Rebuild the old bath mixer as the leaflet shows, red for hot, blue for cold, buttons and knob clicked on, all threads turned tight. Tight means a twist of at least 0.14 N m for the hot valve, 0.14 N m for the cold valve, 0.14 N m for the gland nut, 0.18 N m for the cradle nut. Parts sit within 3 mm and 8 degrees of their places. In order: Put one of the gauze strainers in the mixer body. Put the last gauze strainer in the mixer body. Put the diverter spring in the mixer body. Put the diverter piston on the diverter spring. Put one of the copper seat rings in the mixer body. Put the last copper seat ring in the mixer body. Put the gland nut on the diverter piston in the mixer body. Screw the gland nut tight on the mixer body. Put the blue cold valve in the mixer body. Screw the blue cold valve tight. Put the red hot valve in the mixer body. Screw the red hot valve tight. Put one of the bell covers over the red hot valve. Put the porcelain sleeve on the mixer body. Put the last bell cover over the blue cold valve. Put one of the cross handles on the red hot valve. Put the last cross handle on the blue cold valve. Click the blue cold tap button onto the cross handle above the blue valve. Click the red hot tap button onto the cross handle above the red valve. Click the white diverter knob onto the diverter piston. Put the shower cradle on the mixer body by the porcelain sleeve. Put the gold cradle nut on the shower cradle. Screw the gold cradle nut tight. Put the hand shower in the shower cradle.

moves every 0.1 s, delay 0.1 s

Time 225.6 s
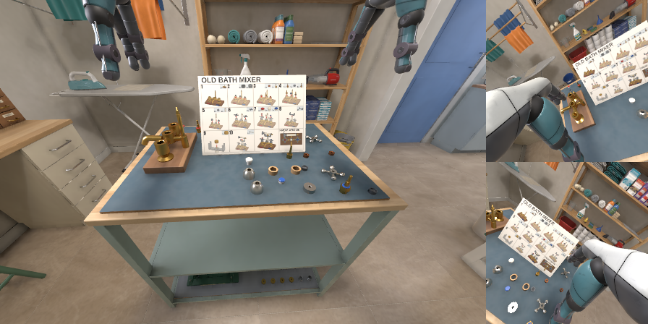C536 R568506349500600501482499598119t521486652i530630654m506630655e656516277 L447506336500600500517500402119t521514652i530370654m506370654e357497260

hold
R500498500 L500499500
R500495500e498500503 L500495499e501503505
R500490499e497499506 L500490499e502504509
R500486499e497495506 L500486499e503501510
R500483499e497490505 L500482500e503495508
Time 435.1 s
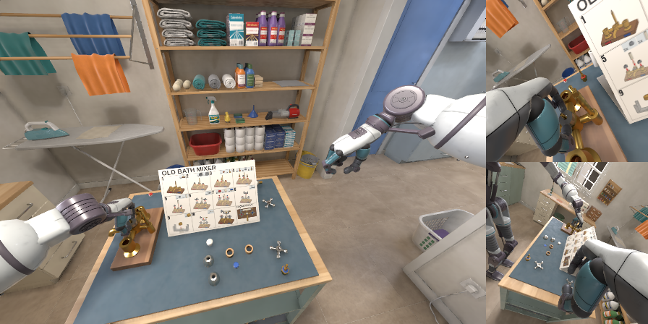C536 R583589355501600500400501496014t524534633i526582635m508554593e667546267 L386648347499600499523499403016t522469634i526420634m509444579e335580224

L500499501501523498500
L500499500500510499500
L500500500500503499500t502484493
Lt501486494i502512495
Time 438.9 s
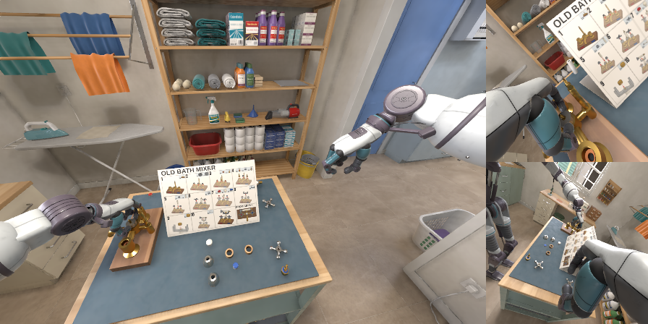C536 R583589355501600500400501496014t524534633i526582635m508554593e666546267 L386648347500600501493501400016t527469634i526419634m509445579e332574219

hold
hold
L500500500500500500500
hold
Lt499484493i502515493m500499499
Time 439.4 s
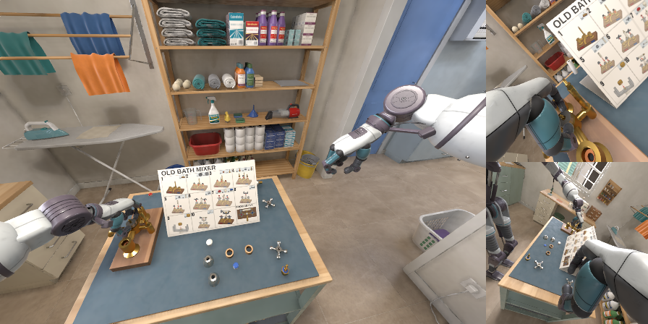C536 R583589355501600500400501496014t524534633i526582635m508554593e667546267 L387648347500600501493501400016t526468634i526419634m509445579e332574219

hold
L500500500500500500500
hold
hold
hold
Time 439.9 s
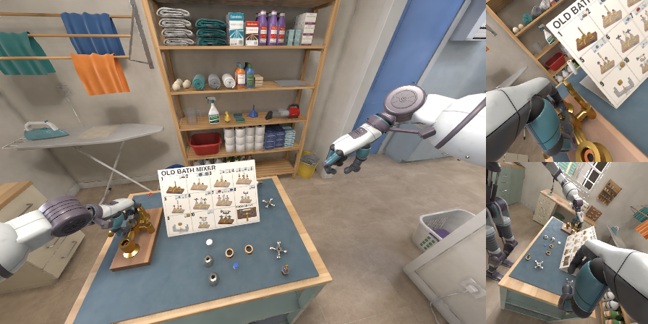C536 R583589355501600500400501496014t524534633i526582635m508554593e667546267 L387648347500600502493502400017t525468634i526418634m509444579e332574219

hold
L497500501499499500500t500492497i502508497
L495500501498498499500t500499500i500501500
L494500501498498499500t500501500i500499500
L495500501499495500500
L496500501499483500500t499501499i500499500
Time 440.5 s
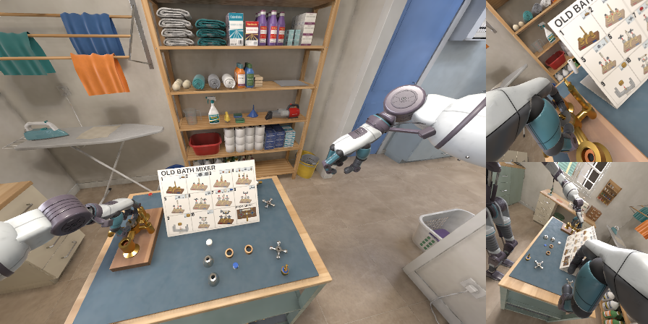C536 R583589355501600500400501496014t524534633i526582635m508554593e666546267 L386648347500600500495501400018t527469635i526418635m509444579e332574219

L497501501499468500500t499501499i500499500
L498501501500456500500t498503500i499497500
L499500501500449501500t498499499i500501501m500502514
L500499501500446502500e519539538
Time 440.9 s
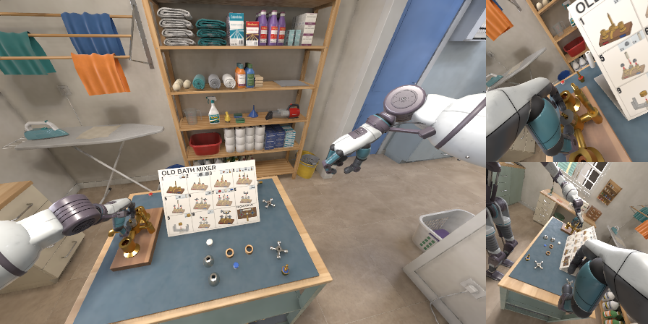C536 R583588355501600500400501496014t524534633i526582635m508554593e667546267 L385648347502600500533499406022t525472634i526416635m509444579e334579223

L500499501499447502500t501493497i501504499m500501511
L499499502499462502500t501487495i501508496m500499500
L498500503499480502500t502481493i502513494m500500496
Lt503479492i502513494
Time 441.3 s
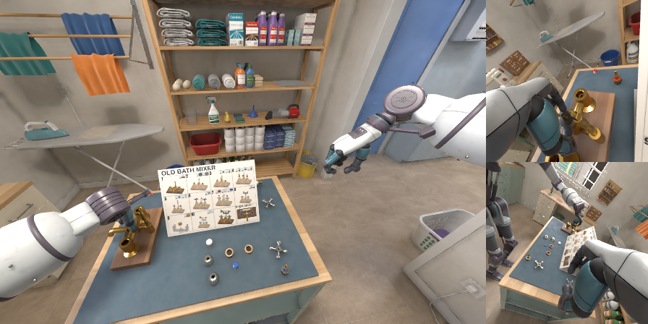C536 R583589355501600500400501496014t524534633i526582635m508554593e666546267 L385648347502600501584499446019t523472634i526420634m509446591e341593235

L496499503i502511495m500500496
Lm500500496
Lm500500496
Li502512494m500500496
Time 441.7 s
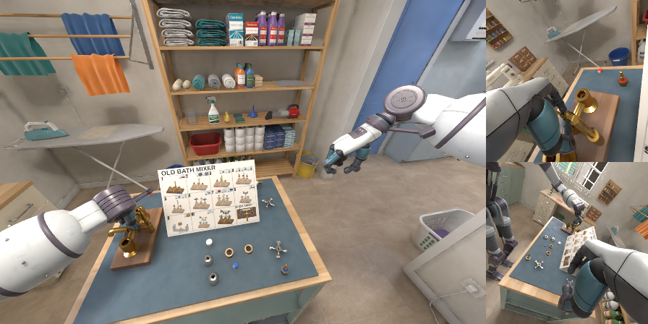C536 R583588355501600500400501496014t524534633i526582635m508554593e666546267 L385648347500600501587500451016t523470634i526421634m509446586e342595238

L496500504499509500500m500500496
L496500505499530500500
L497500505499547499500m500499497e478462465
L497500504500555498500e478456462
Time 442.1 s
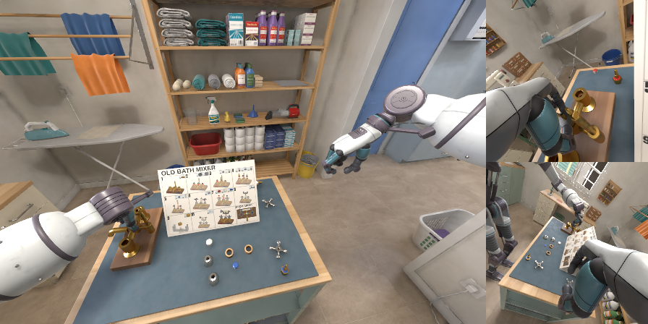C536 R583589355501600500400501496014t524534633i526582635m508554593e666546267 L385648347499600500577500437016t523469634i526420634m509446581e340592234

L498500503500554498500e482459467
L499500502500549498500
L500500502500539498500
L500500501501524498500
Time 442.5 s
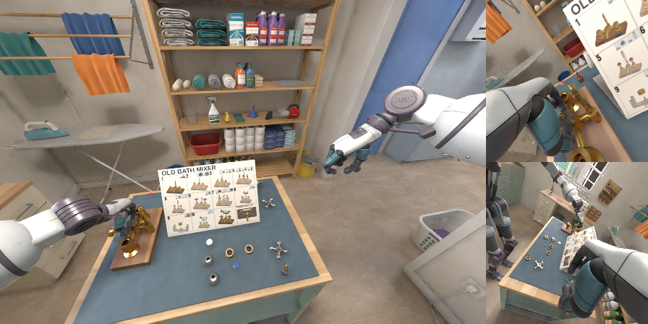C536 R583589355501600500400501496014t524534633i526582635m508554593e667546267 L385648347499600500523500403016t525469634i526419634m509445579e333576222

L500500501500511498500
Lt500484493
hold
hold
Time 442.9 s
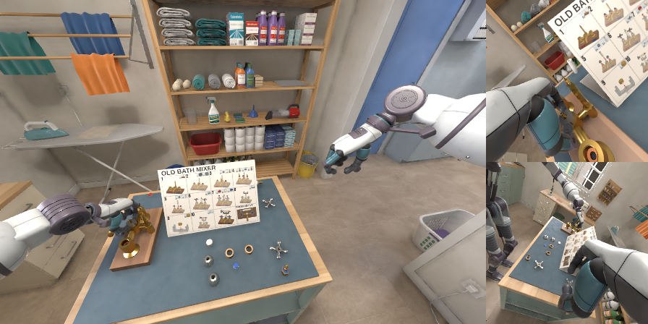C536 R583589355501600500400501496014t524534633i526582635m508554593e667546267 L385648347500600500493500400016t525468634i526419634m509445579e332573219

L500500500500499500500t500490496i502509496
L500500500500498500500t500498500i500502500
L500500500499498500500t500501500i500499500
L500500501499495500500
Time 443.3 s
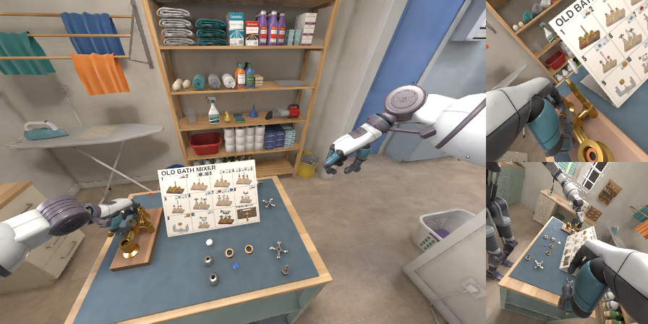C536 R583589355501600500400501496014t524534633i526582635m508554593e667546267 L385648347500600501494501400016t525468634i526418634m509445579e332573219

L499500501499482500500t500501499
L499500501499468500500t500501499i500499500
L499500501500456501500t500503500i499497500
L499500501500449501500t500499499i500500501m499501514e514533529
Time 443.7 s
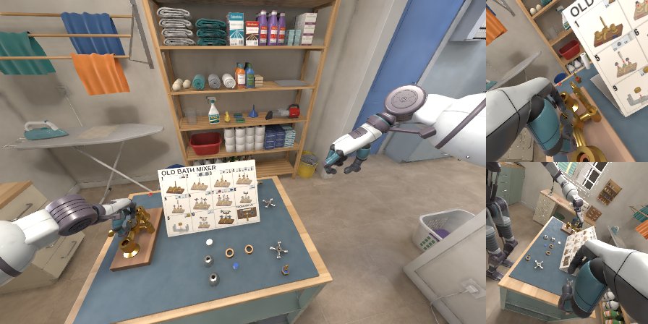C536 R583588355501600500400501496014t524534633i526582635m508554593e667546267 L385648347501600500524499403019t524471634i526417634m509445579e333576221

L499499501500446502500i500504501
L499499502499447502500t501492497i501505499m500500510
L499500503499462502500t502485495i502510496m500499498
L498500504499480502500t503479492i503513493m500500496
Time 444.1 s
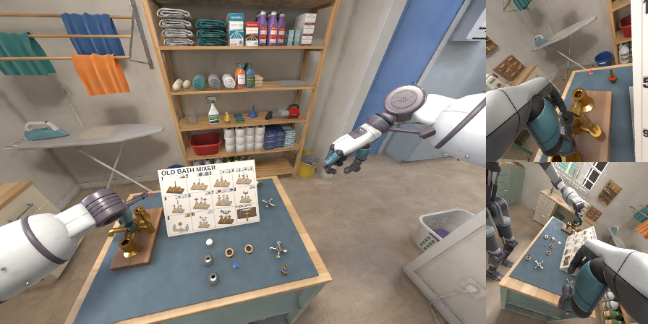C536 R583589355501600500400501496014t524534633i526582635m508554593e666546267 L385648347502600501582499443019t523472635i526420634m508446592e339590233

Li502511495m500500496
Lm500500496
hold
Lm500500496
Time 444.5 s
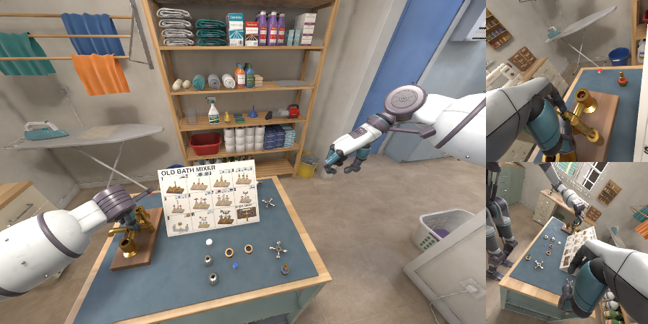C536 R583588355501600500400501496014t524534633i526582635m508554593e666546267 L385648347501600501587500451016t523470634i527421634m508446587e342595238

L495500504m500500496
L495500504499509500500
L496500504499530500500m500500496e484474478
L496500504499547499500e477460465
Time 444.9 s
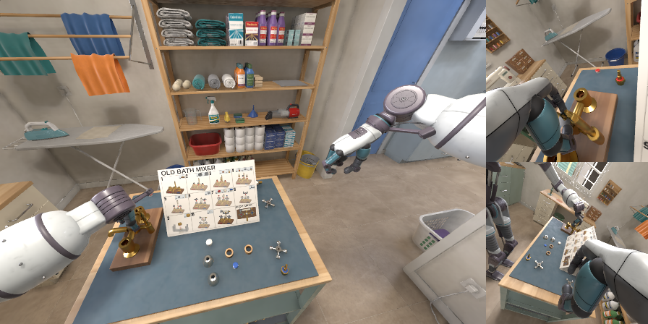C536 R583589355501600500400501496014t524534633i526582635m508554593e666546267 L385648347500600500582500443016t523470635i526420634m508445582e342594237

L497500504500555499500e478456461
L498500503500554498500m500499499
L499500502500549498500
L499500501500539498500
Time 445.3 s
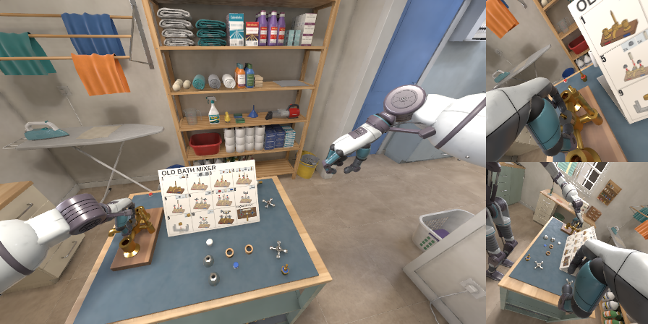C536 R583588355501600500400501496014t524534633i526582635m508554593e667546267 L385648347499600499523500403016t525469634i526419634m508445579e334579224

L499500501501524498500
L499500501500511498500
hold
Lt499484493i502514494
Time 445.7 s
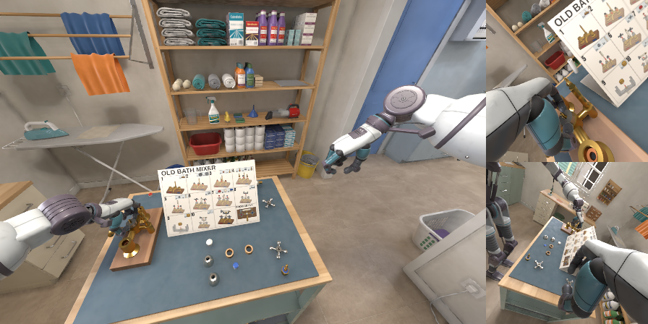C536 R583589355501600500400501496014t524534633i526582635m508554593e667546267 L385648347500600500493500400016t526468634i526419634m508444579e332574219

hold
hold
L499500500500499500500t500490496i502509496
L499500500500498500500t500498499i500502499
L499500500499498500500t500501500i500499500
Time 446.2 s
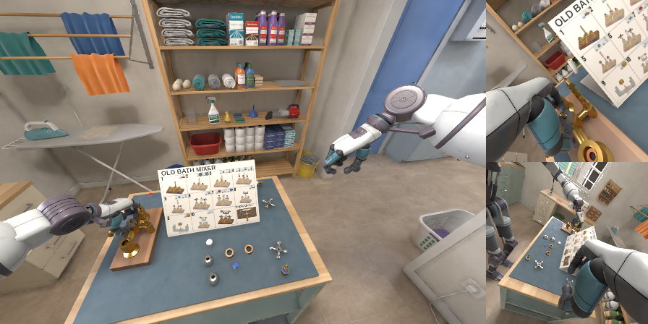C536 R583589355501600500400501496014t524534633i526582635m508554593e667546267 L385648347500600501493501400016t525468634i526419634m508444579e332574219

L500500500499495500500
L499500501499483500500t500501500
L499501501499468500500t500501499i500499500
L499500501500456500500t500504500i499497500
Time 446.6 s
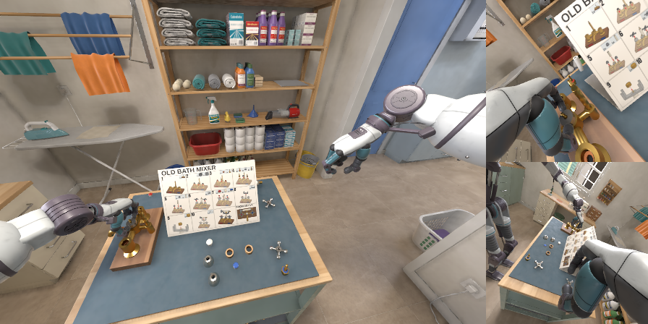C536 R583589355501600500400501496014t524534633i526582635m508554593e667546267 L385648347501600500510500401019t525470635i526417634m508444579e333575220

L499500501500449501500t500497498i500501500m500501514e513532529
L499500501500446502500t500488496i501508498m500501511
L499499502499447502500t501480493i502515495m500500505
L498499503499462502500t502478492i503515494m500500496
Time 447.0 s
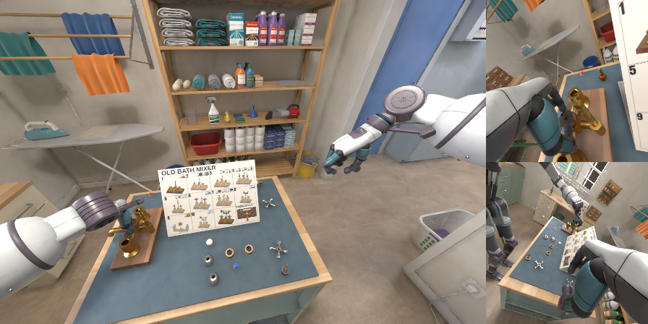C536 R583589355501600500400501496014t524534633i526582635m508554593e667546267 L385648346502600501572499430017t523471634i526420634m508446590e337586229

L497499504499481502500m500500496
L497499504499493502500m500500496
Lm500500496
hold
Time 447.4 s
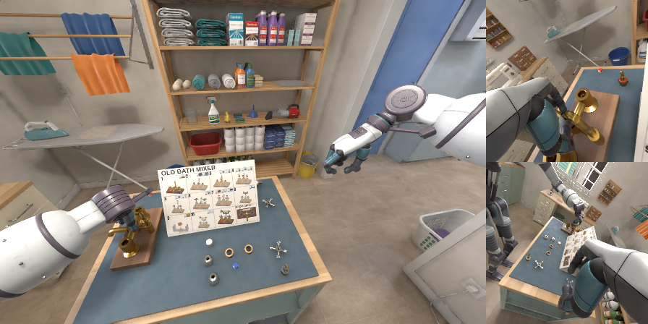C536 R583588355501600500400501496014t524534633i526582635m508554593e666546267 L385648346501600501587500451015t521469634i527421634m509446585e342595237

Lt505481492m500500496
Lt505482492i501511494m500499497
L496500506499510500500i501510495
L497500506499530500500e484474478
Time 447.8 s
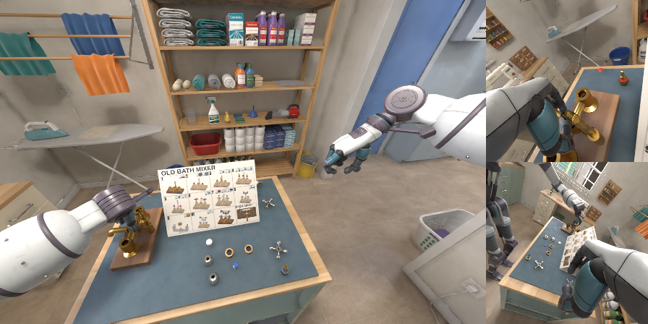C536 R583588355501600500400501496014t524534633i526582635m508554593e666546267 L385648346500600500587500451015t521469634i526421634m509445579e342595238

L497500506500548500500t505483493e478461465
L498500505500555499500e479457462
L500500504500554498500
L501500503500549498500
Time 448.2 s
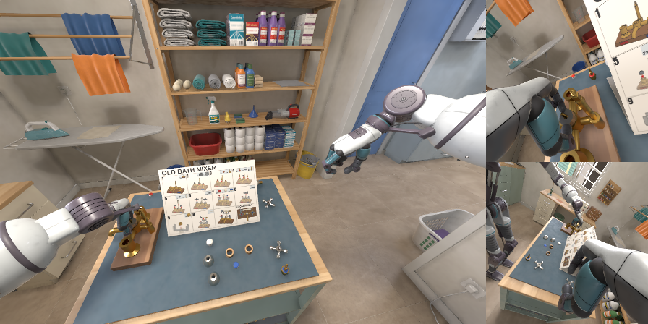C536 R583589355501600500400501496014t524534633i526582635m508554593e667546267 L385648347499600499548500412015t522468634i526420634m509445579e336583227

L502500502501539498500t503483492i503513494
L502500501501524498500
L502499500501511498500t503482493i503514494
L502499500500504499500
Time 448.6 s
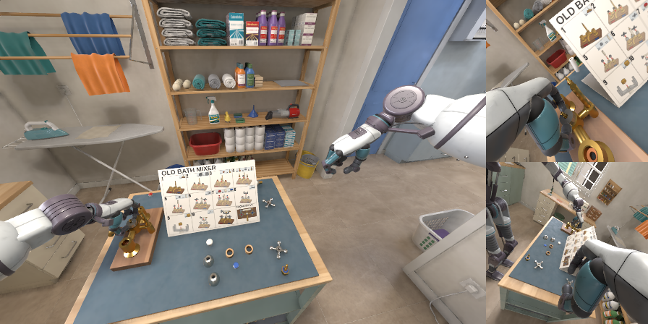C536 R583589355501600500400501496014t524534633i526582635m508554593e667546267 L385648347500600500495500400015t522467634i527419634m509445579e333574220

Lt503483493
Li502515493
hold
Lt502486494i501513494
L502499500500499500500t501494498i501506498
